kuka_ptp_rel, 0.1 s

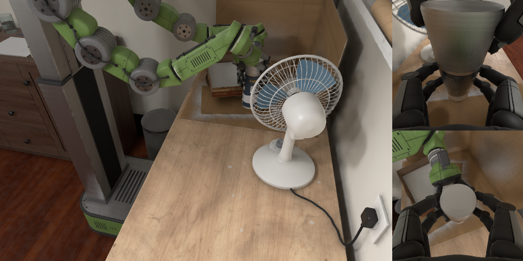R joints -12 28 15 79 78 -114 79, 627 80 243, 22 70 -67, 96 -30 0, 58, tips 18 -36 147, 18 38 147, -18 38 147, -18 -36 147. L joints 12 33 13 46 106 -121 39, 632 87 161, 7 -90 -42, -100 -8 0, 57, tips 18 38 146, 18 -35 146, -18 -36 146, -18 39 146. Torso joints 746. Camera 663 -901 746, -20 73 -65, 97 24 -2

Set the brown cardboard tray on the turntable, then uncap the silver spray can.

R: GRIP(38.9)
R: SET_thumb({thumb_x 0.0, thumb_y 11.3, thumb_z -4.0})
R: SET_index({index_x 0.0, index_y -15.8, index_z -6.0})
R: SET_middle({middle_x 0.0, middle_y -15.7, middle_z -7.0})
R: SET_ring({ring_x 0.0, ring_y 14.8, ring_z -6.2})
L: GRIP(42.7)
